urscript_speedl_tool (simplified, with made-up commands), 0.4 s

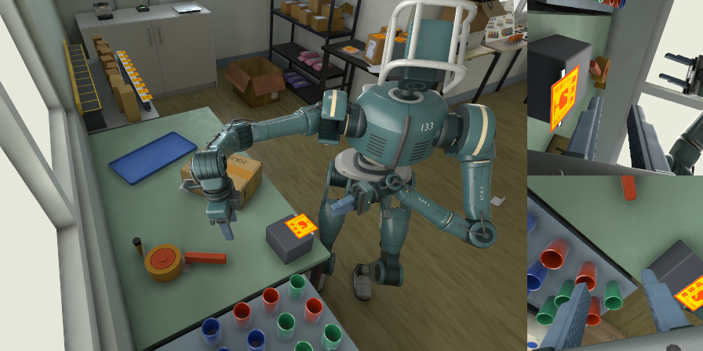R -76 632 513, 16 99 -1, 5 0 100, 50. L 234 722 655, -90 18 -40, -15 -98 -9, 25. Base. Camera 880, 1 66 75, 100 -1 0

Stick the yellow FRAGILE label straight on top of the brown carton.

right: speedl(in_tool([-0.005, -0.001, -0.005, 0.00, 0.00, 0.00]), a=5)
right: rq_move(140)
left: speedl(in_tool([-0.008, -0.007, -0.001, -0.01, 0.00, 0.01]), a=5)
left: rq_move(196)
set_base([0.000, 0.000, 0.000])
